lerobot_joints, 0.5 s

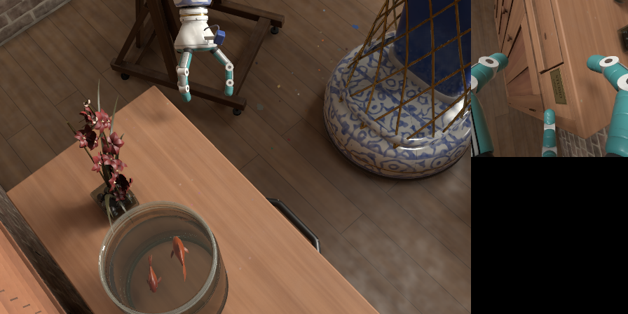R joints -6 8 25 27 79 -26 56, 803 -77 945, 50 60 -63, 82 -55 13, 106, tips 0 -64 147, 51 30 147, -52 30 147. Torso joints 588. Camera 1140 540 1983, -25 -38 -89, -75 65 -7
{"j1.pos": -6.3, "j2.pos": 7.7, "j3.pos": 24.5, "j4.pos": 26.5, "j5.pos": 78.8, "j6.pos": -25.7, "j7.pos": 55.5, "grip.pos": 74, "thumb_x.pos": 0.0, "thumb_y.pos": -63.8, "thumb_z.pos": 146.6, "index_x.pos": 51.4, "index_y.pos": 29.6, "index_z.pos": 146.6, "middle_x.pos": -51.5, "middle_y.pos": 30.0, "middle_z.pos": 146.6, "t1.pos": 587.9}

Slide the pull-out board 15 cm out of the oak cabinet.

{"j1.pos": -24.1, "j2.pos": 4.6, "j3.pos": 29.3, "j4.pos": 30.3, "j5.pos": 55.0, "j6.pos": -23.9, "j7.pos": 71.6, "grip.pos": 48, "thumb_x.pos": 0.0, "thumb_y.pos": -48.1, "thumb_z.pos": 146.5, "index_x.pos": 32.3, "index_y.pos": 18.3, "index_z.pos": 146.6, "middle_x.pos": -32.4, "middle_y.pos": 18.7, "middle_z.pos": 146.6, "t1.pos": 587.7}
